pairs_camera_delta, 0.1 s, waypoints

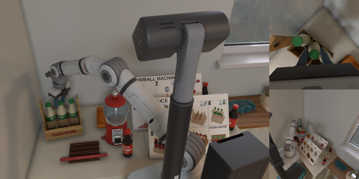R -408 72 1307, -19 76 62, 50 -47 73, 38. Base. Camera 943, 1 -84 -54

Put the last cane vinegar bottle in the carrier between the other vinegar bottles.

position x=+0 y=+0 z=+0 grip=+2 | base forward=-1 left=+0 turn_left=+0.0
